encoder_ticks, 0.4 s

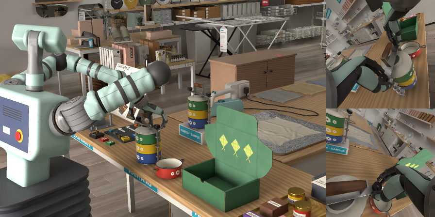R joints 116 59 -104 120 -142 104 -67, 503 -174 186, 17 12 -98, 58 -82 0, 30, tips 13 18 104, 18 61 105, 3 60 105. L joints 110 44 -97 91 119 -40 28, 528 -33 185, -16 -12 -98, -63 78 1, 29, tips 14 -18 105, 18 -59 105, 3 -60 105. Torso joints 220. Base. Camera -775 -1477 812, 68 67 -29, 69 -72 -4
3368,2720,869,3415,427,3230,1282,30,13,18,104,18,61,105,3,60,105,3300,2549,946,3086,3401,1594,2361,29,14,-18,105,18,-59,105,3,-60,105,220,0,0,2048

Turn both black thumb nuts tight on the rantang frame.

3340,2809,874,3478,393,3058,1161,31,12,17,104,18,62,105,3,62,105,3463,2511,742,3170,3133,1717,2871,31,13,-17,105,18,-61,105,3,-61,105,222,0,0,2048
